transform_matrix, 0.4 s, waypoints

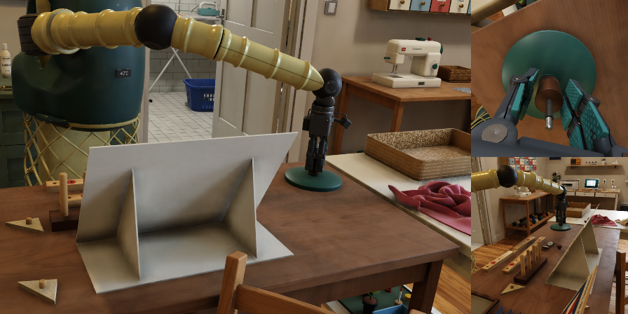R 878 202 58, 0 0 -100, 51 -86 1, 45. Camera 1692 -1020 567, -64 69 -33, 71 70 8
matrix: 0.860 0.511 0.003 0.878 0.511 -0.860 -0.004 0.202 0.001 0.005 -1.000 0.058; gripper: 0.045

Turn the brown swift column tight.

matrix: 0.203 0.979 -0.003 0.879 0.979 -0.203 -0.001 0.202 -0.002 -0.003 -1.000 0.058
